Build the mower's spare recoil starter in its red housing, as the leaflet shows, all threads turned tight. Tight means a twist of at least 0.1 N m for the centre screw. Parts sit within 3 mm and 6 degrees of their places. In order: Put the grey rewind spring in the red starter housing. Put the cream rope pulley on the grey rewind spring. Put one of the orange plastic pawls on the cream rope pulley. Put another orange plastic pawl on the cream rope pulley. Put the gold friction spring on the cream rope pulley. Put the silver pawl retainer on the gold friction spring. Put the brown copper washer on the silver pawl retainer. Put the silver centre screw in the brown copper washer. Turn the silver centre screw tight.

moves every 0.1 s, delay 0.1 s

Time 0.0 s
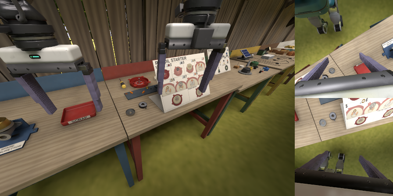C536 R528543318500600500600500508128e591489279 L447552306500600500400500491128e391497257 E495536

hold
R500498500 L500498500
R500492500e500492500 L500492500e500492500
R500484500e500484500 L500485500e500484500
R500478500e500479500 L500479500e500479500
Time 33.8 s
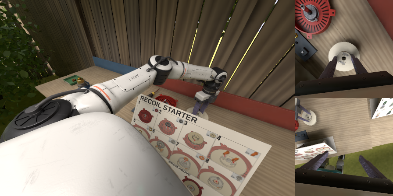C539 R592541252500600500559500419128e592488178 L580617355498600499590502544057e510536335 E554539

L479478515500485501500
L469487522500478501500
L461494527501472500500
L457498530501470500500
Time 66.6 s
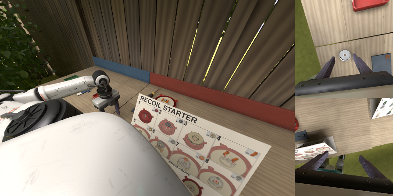C539 R592542252500600500559500419128e592488178 L448620348498600500557502582074e390554302 E554539

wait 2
L501502500
L501505501
L501509501
L502511501
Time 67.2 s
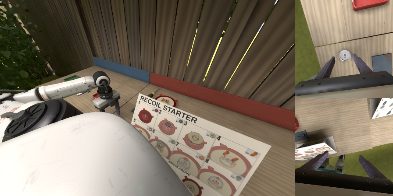C539 R592542252500600500559500419128e592488178 L448621348498600499557502582074e390554302 E554539

L501513501
L501513501
L500511501
L500507500
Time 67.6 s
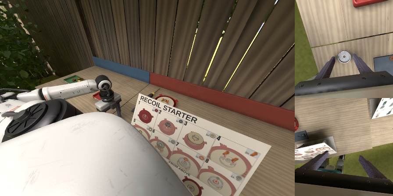C539 R592542252500600500559500419128e592488178 L449627348498600499557502582074e391553303 E554539

L500504500e500503499
L500503500e500503499
Le500502499
hold
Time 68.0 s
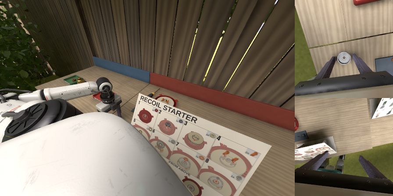C539 R592542252500600500559500419128e592488178 L449629348498600499557502582074e391554303 E554539

hold
L500500500500500500475
hold
hold
hold
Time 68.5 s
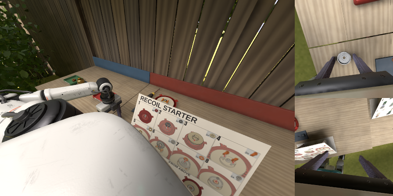C539 R592542252500600500559500419128e592488178 L449629348498600499557502582074e391554303 E554539

hold
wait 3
L500498500
L500494500
L500488500
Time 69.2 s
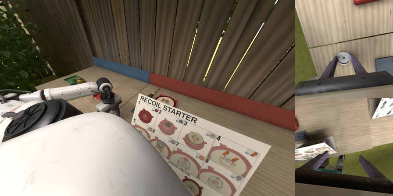C539 R592542252500600500559500419128e592489178 L449629348498600499557502582054e391554303 E554539

L501482500
L503474501
L506470503e503500508
L515473507e508500519
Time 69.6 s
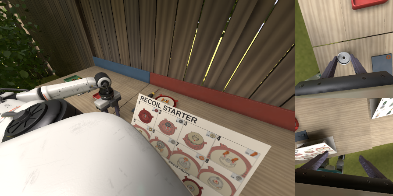C539 R592542252500600500559500419128e592488178 L449621349498600500557501582054e391553303 E554539

L525479511e514496530
L535489517e522489541
L543497521e527485545
L548500522e532484545
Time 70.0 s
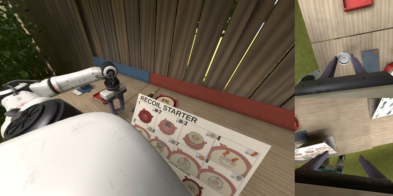C539 R592542252500600500559500419128e592488178 L460612354498600499557502582054e397551316 E554539

L549501523
L549501523
L549502523
L549502523
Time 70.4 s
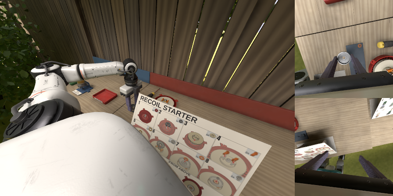C539 R592542252500600500559500419128e592488178 L481612364497600499557503582054e414542336 E554539

L549502523
L549501523
L549501523e552485517
L549502523
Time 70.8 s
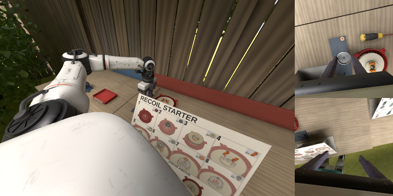C539 R592542252500600500559500419128e592488178 L503613374497600499557503582054e435535348 E554539

L548501524
L544503522
L539504519
L530504514
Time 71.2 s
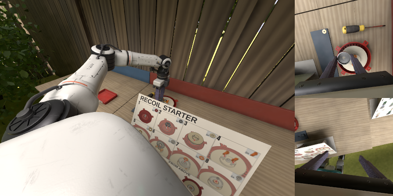C539 R592542252500600500559500419128e592488178 L524614384497600499557503582054e460532352 E554539

L519505510
L509505506
L503504502
hold
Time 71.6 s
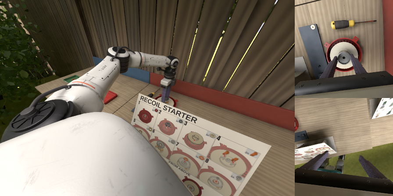C539 R592542252500600500559500419128e592488178 L534616388498600499557502582054e472534351 E554539

hold
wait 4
L499502499
L499503499
hold
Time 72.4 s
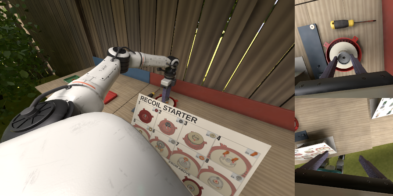C539 R592542252500600500559500419128e592488178 L534616388498600500557501582054e472534351 E554539

L498504498
hold
hold
hold
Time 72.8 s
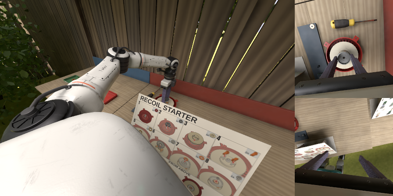C539 R592542252500600500559500419128e592488178 L534617388498600500557501582054e471534352 E554539

hold
L499502500500500500513
hold
hold
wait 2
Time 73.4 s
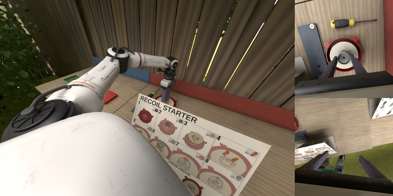C539 R592542252500600500559500419128e592488178 L533617388498600500557501582064e471534352 E554539

L501499500
hold
hold
hold
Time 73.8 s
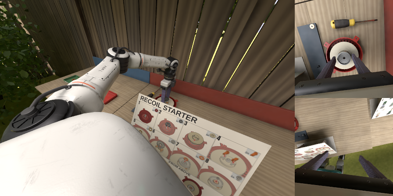C539 R592542252500600500559500419128e592488178 L533617388498600500558502582067e471534352 E554539

L500498500
L500496500
L500491500
L498486500500500500464
L491483500
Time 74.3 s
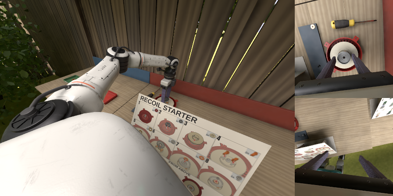C539 R592542252500600500559500419128e592488178 L533615388498600500558501582067e471533351 E554539

L483484499
L471490498
L461496496
L454500496
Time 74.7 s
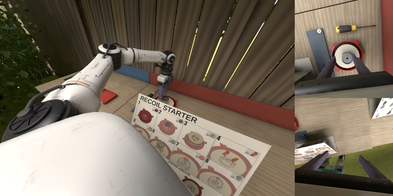C539 R592542252500600500559500419128e592488178 L526609387498600500558501582067e462531352 E554539

L451503496
L449504496
L450505495
L454508496
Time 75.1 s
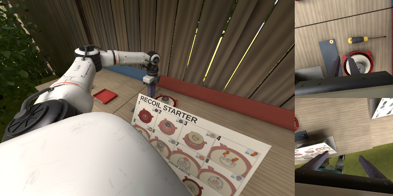C539 R592542252500600500559500419128e592488178 L504609386498600500557501582030e440533349 E554539

L459512496
L468516497
L478517498
L489515499
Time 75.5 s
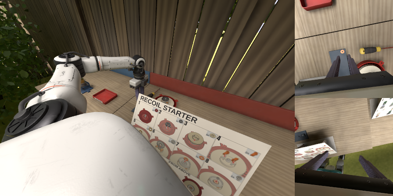C539 R592542252500600500559500419128e592488178 L487614384499600500557501582031e425538343 E554539

L496513499
L499507500
hold
L500500500
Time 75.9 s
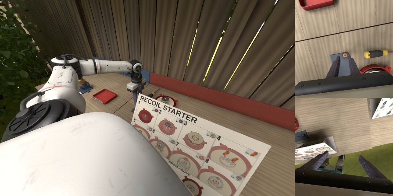C539 R592542252500600500559500419128e592488178 L483620383498600500558501582031e423539342 E554539

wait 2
L500503501
L501507501
L501511502
L501514502
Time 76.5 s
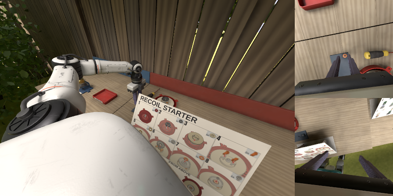C539 R592542252500600500559500419128e592488178 L484621384498600500557502582031e424539343 E554539

L501514501
L501511501
L501507501
L500504500
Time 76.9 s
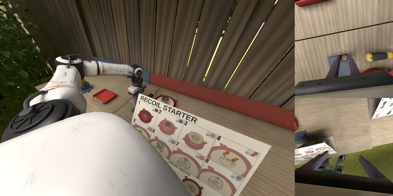C539 R592542252500600500559500419128e592488178 L484627384498600500557501582031e426539343 E554539

hold
hold
L500501500500500500484
hold
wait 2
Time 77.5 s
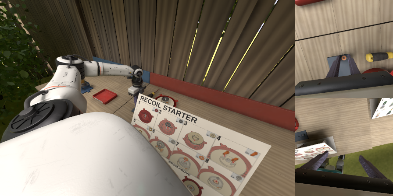C539 R592542252500600500559500419128e592488178 L484628385498600500557501582030e426539344 E554539

hold
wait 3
L499500500
L500497500
L500491500
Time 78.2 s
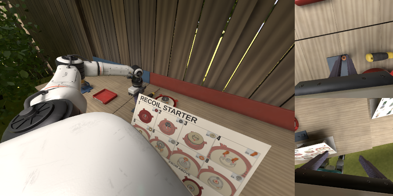C539 R592542252500600500559500419128e592488178 L484628384498600500557501582019e426539343 E554539

L501485500
L503478500
L506474501
L513476501
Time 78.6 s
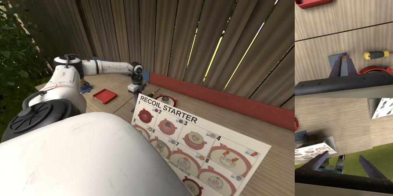C539 R592542252500600500559500419128e592488178 L485621384498600500558501582019e425539343 E554539

L523480502e519490508
L534487503e531487513
L542494503e537488514
L546498503e542490513
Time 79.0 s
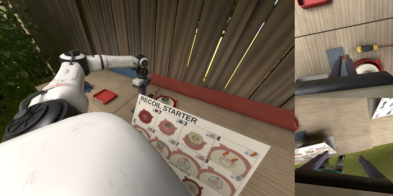C539 R592542252500600500559500419128e592489178 L494613385498600499558502582019e433535347 E554539

L549499503500500500500
L550500504
L548501504
L543501503
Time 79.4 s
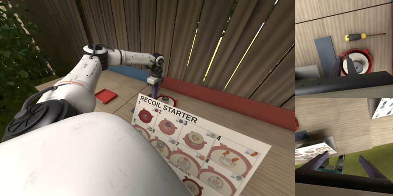C539 R592542252500600500559500419128e592488178 L516612387497600499557502582019e453531351 E554539

L536502502
L526504502
L516505502
L508504501
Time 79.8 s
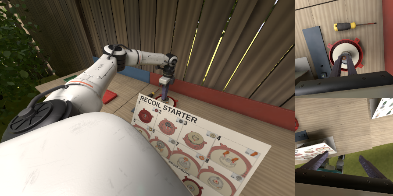C539 R592542252500600500559500419128e592488178 L532613388497600499557502582019e469532352 E554539

L503503500
hold
hold
L499500500
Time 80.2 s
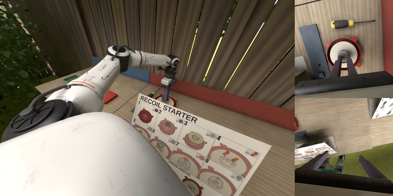C539 R592542252500600500559500419128e592488178 L534614388498600499557502582019e472533351 E554539

hold
hold
hold
hold
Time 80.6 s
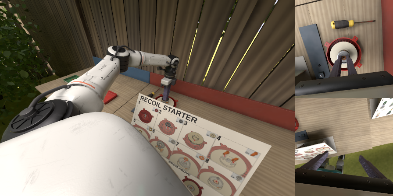C539 R592542252500600500559500419128e592488178 L534614388498600499557502582019e471533351 E554539

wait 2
L500501500
L499502499
L499502499
L500502500
L500502500
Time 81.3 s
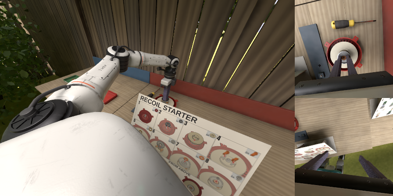C539 R592542252500600500559500419128e592488178 L533615388498600500557502582019e471533351 E554539

hold
L500501500
hold
hold
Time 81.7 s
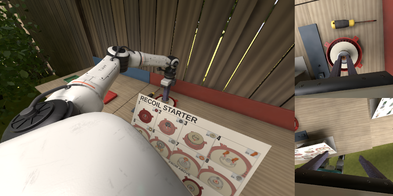C539 R592542252500600500559500419128e592488178 L533615388498600499557502582019e471533351 E554539

hold
L500500500500500500510
hold
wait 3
L500500500500500500497
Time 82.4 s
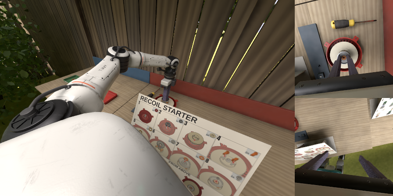C539 R592542252500600500559500419128e592488178 L534616388498600499557502582023e471533351 E554539

hold
hold
L500500500500500500504
hold
hold
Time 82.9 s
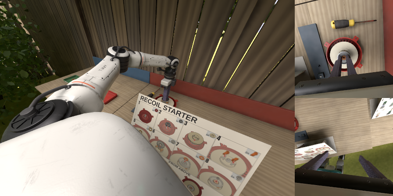C539 R592542252500600500559500419128e592488178 L534616388498600499557502582017e471533351 E554539

hold
L500498500
L500495500
L500490500
L500486498500500500506
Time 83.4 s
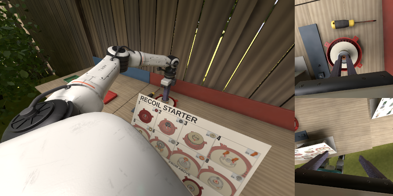C539 R592542252500600500559500419128e592488178 L534615388498600499557502582017e471533351 E554539

L500484491
L500486482
L500492470
L500498461
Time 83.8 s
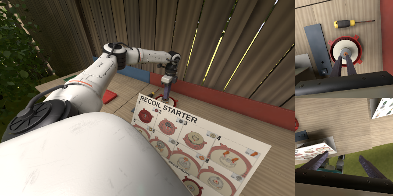C539 R592542252500600500559500419128e592488178 L534608384498600500557502582020e468530351 E554539

L499503454e487494500
L499506450
L498509450
L499511453
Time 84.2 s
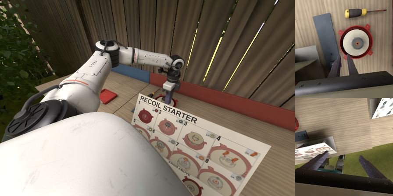C539 R592542252500600500559500419128e592489178 L533609364498600500557501582023e462528351 E554539

L499513462
L499514471
L500512482
L500509492
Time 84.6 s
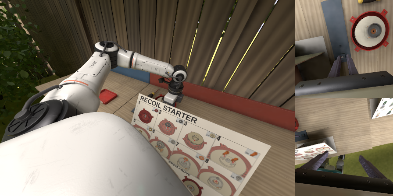C539 R592542252500600500559500419128e592489178 L533615347498600500557501582023e462529352 E554539

L500505497
hold
hold
hold
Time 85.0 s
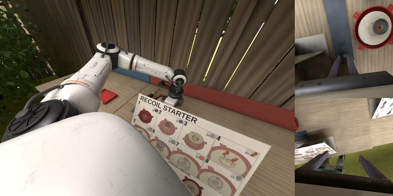C539 R592542252500600500559500419128e592489178 L533617345498600499557502582023e462530352 E554539

hold
L500503501
L501506501
L501510500
L501513500
L501513500
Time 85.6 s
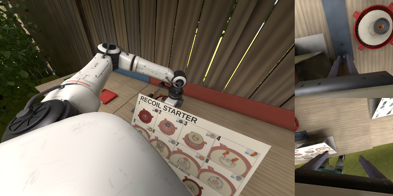C539 R592542252500600500559500419128e592489178 L533620345498600499557502582023e463531352 E554539

L501510500
L500507500
L500503500
L500501500
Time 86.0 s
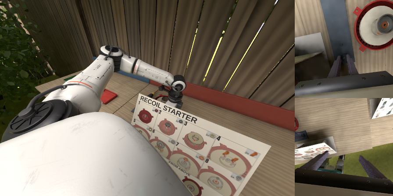C539 R592542252500600500559500419128e592489178 L534624345498600499558502582023e464533352 E554539

hold
L500501500500500500477
hold
hold
hold
